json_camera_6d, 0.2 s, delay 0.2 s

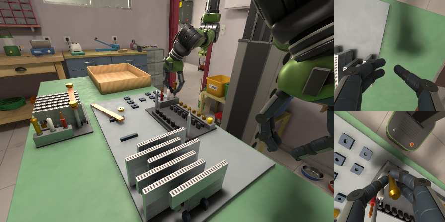R 33 -99 732, 4 89 45, 95 10 -29, 0, tips 0 -8 145, 12 9 147, -12 8 147. L 201 58 260, -2 88 47, 66 36 -65, 16, tips 0 17 145, 12 -16 146, -12 -16 146. Base. Camera 348, 2 -88 -47
{"right": {"position": [0.033, -0.099, 0.732], "rotation": [0.301, -0.443, 0.845, 0.953, 0.100, -0.286], "gripper": 0.000, "thumb": [0.000, -0.008, 0.145], "index": [0.012, 0.009, 0.147], "middle": [-0.012, 0.008, 0.147]}, "left": {"position": [0.201, 0.058, 0.260], "rotation": [0.747, -0.302, 0.592, 0.664, 0.364, -0.653], "gripper": 0.016, "thumb": [0.000, 0.017, 0.145], "index": [0.012, -0.016, 0.146], "middle": [-0.012, -0.016, 0.146]}, "base": [0.000, 0.000, 0.000]}

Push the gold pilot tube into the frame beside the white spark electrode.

{"right": {"position": [0.032, -0.095, 0.734], "rotation": [0.301, -0.452, 0.840, 0.952, 0.093, -0.291], "gripper": 0.000, "thumb": [0.000, -0.002, 0.142], "index": [0.012, 0.003, 0.144], "middle": [-0.012, 0.003, 0.145]}, "left": {"position": [0.201, 0.057, 0.260], "rotation": [0.747, -0.302, 0.592, 0.664, 0.364, -0.652], "gripper": 0.016, "thumb": [0.000, 0.017, 0.146], "index": [0.012, -0.016, 0.147], "middle": [-0.012, -0.016, 0.147]}, "base": [0.000, 0.000, 0.000]}
